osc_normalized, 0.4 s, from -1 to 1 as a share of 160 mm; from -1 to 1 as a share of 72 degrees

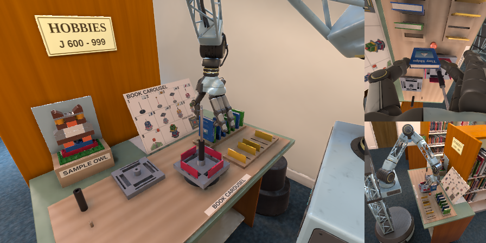R 568 -117 181, 1 8 -100, -100 9 -1, 70, tips 0 -48 176, 30 100 175, 0 45 178, -30 107 171. Camera 183 450 499, 62 -66 -43, -74 -67 -5

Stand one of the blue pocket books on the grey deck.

[-0.309, 0.338, 0.138, 0.002, 0.004, 0.008, 0.28, 0.000, 0.000, 0.000, 0.000, 0.000, 0.000, 0.000, 0.000, 0.000, 0.000, 0.000, 0.000]
